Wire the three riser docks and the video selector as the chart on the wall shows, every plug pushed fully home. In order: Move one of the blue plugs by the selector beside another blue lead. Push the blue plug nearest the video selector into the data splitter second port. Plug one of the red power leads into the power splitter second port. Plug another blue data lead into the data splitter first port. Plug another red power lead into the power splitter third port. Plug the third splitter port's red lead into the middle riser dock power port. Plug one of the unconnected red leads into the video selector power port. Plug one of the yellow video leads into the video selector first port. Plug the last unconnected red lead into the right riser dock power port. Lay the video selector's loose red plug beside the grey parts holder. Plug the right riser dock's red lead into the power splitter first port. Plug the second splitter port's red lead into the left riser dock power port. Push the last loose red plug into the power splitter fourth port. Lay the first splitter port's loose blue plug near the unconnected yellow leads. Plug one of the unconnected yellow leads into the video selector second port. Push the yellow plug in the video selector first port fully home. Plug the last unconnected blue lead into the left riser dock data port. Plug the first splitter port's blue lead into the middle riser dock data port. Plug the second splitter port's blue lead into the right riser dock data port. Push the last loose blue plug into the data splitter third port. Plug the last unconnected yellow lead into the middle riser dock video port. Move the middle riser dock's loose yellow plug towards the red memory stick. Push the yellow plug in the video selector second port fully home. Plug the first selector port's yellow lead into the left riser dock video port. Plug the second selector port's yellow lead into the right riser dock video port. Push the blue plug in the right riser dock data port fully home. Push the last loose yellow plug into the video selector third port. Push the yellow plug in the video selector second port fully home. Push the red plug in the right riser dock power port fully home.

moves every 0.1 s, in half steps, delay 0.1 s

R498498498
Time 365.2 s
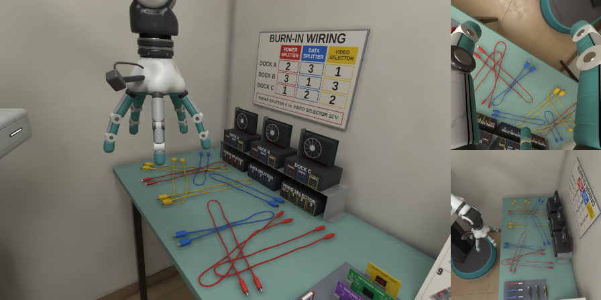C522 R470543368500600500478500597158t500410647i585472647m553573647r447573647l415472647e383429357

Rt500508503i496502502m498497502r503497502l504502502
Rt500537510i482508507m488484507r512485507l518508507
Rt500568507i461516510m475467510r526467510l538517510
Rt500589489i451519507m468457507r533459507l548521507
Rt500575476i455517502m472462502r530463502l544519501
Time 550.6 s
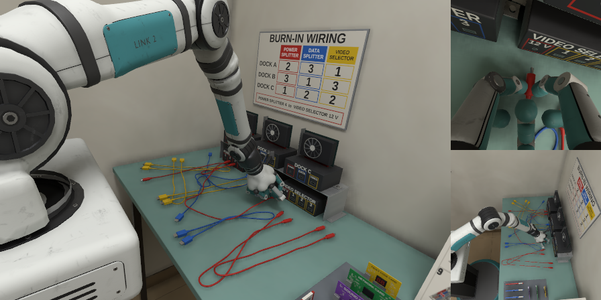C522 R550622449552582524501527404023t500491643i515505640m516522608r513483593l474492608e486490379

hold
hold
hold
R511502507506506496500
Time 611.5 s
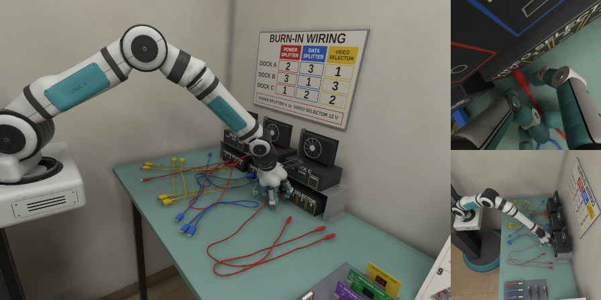C522 R555621452540588527428548450039t500528600i523493646m516522608r484522608l478493646e452503415

Rl499499500
hold
Ri499500500
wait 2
R483476489
R464452481500498500500
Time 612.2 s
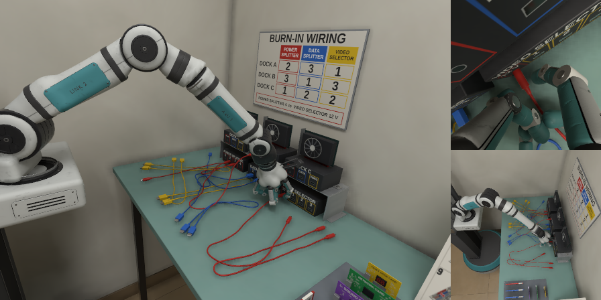C522 R555620452540588527428548450038t500528601i523493647m516522608r484522608l477493647e450501414

R440434483500494500500
R421430494500488500500
R411432521498480502500
R409438545498474502500
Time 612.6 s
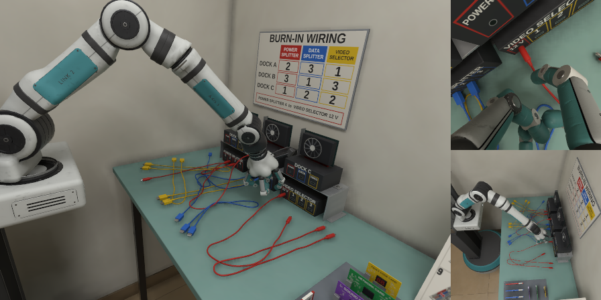C522 R541606450539587530432549446039t500528600i523493647m516522608r484522608l477493647e437486412

R410444559498470502500
R413448563498470504500
R413450565498470502500
R411454567498468502500
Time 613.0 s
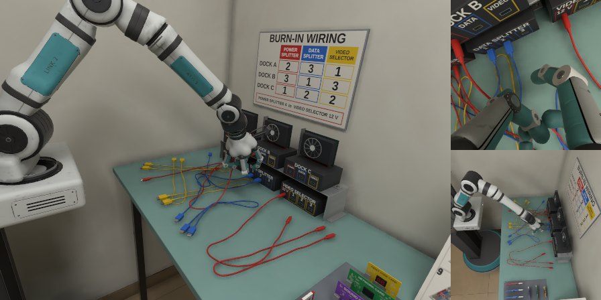C522 R521594464530588536444547432038t500528600i523493647m516522608r484522608l477493647e424477413

R409462569498468502500
R409470571498468502500
R408478574500466502500
R408486574500466504500
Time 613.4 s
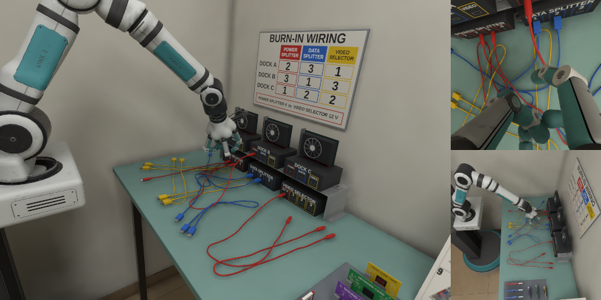C522 R501587480521589540462545419039t500528600i523493647m516522608r484522608l477493647e413473415

R410498573498468502500
R410510573498468502500
R409520571498468502500
R411530571500468502500
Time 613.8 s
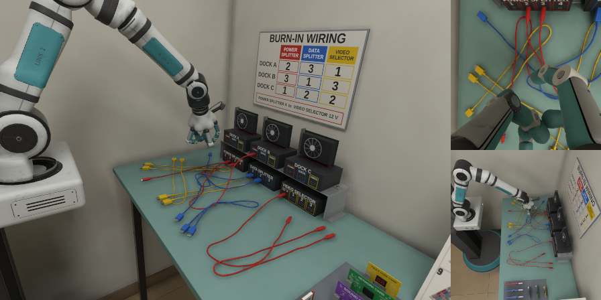C522 R481588496509590543482544412039t500528600i523493647m516522608r484522608l477493647e409472420

R417546567500470500500
R425560560500472500500
R442572547500478502500
R458576531500486502500
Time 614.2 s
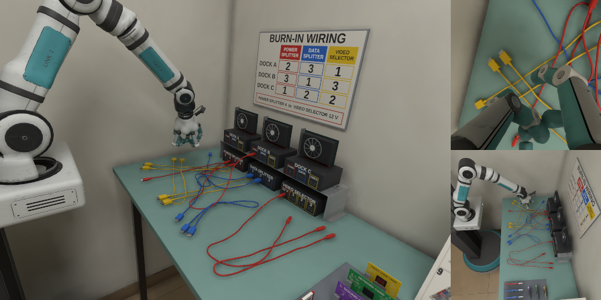C522 R463599511500591542502542409038t500528600i523493647m516522608r484522608l477493647e411477430

R475562518500492500500
R485542509500494500500
R492520503
R498504500
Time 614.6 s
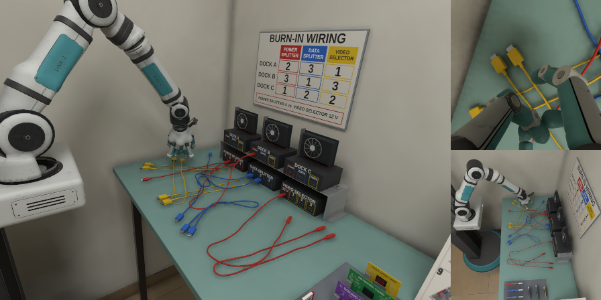C522 R458612515496591541507542409039t500528600i523493647m516522608r484522608l477493647e414481436

hold
hold
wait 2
R502498496
hold
